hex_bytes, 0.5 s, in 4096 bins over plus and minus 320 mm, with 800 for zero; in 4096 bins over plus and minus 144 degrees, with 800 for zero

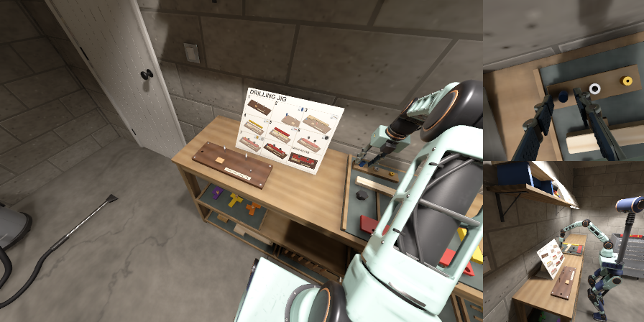R 558 545 479, 7 99 15, 90 1 -44, 41. Base. Camera 607, 0 75 66, 100 0 0

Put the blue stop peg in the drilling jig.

7F7800838803802800F00800800800
